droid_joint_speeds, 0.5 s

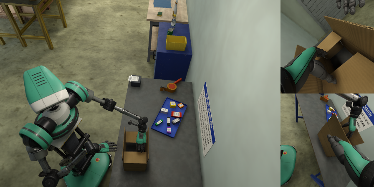R joints 29 27 -41 124 46 -91 2, 350 -16 1048, -8 -10 -99, 51 85 -12, 30, tips 55 104 75, 26 144 97, 5 153 102, -17 142 101, -40 123 85. L joints 44 23 -24 66 66 -83 -63, 558 179 988, 1 0 -100, -27 96 0, 92, tips 15 8 124, 21 -100 126, 4 -98 126, -12 -106 122, -28 -105 102. Torso joints 402. Base. Camera 819 -485 2457, -24 60 -76, 91 41 3

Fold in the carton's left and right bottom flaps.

[0.20, -0.21, -0.05, -0.46, -0.11, 0.12, -0.04, 0.69, 0.000, 0.000, 0.000, 0.000, 0.000, 0.000, 0.000, 0.000, 0.000, 0.000, 0.000, 0.000, 0.000, 0.000, 0.000, 0.00, 0.00, 0.00, 0.00, 0.00, 0.00, 0.00, 0.00, 0.000, 0.000, 0.000, 0.000, 0.000, 0.000, 0.000, 0.000, 0.000, 0.000, 0.000, 0.000, 0.000, 0.000, 0.000, 0.000, 0.000, 0.000, 0.000]
